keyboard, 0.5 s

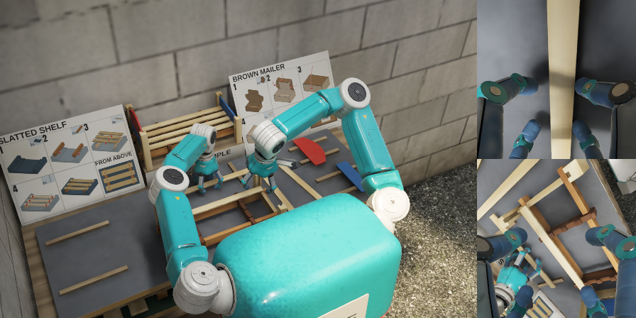R 44 1041 1101, -10 95 30, -81 10 -57, 75, tips 0 -44 123, 44 0 123, 0 44 123, -44 0 123. L -126 1247 1294, 1 100 0, -94 1 33, 50, tips 0 32 123, 32 0 123, 0 -32 123, -32 0 124. Base. Camera 1293, -1 66 75, 100 2 0

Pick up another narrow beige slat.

R> x1 L> a2 f1 w4 x15 thumb 0 -8 0 index -7 0 -1 middle 0 9 0 ring 8 0 0
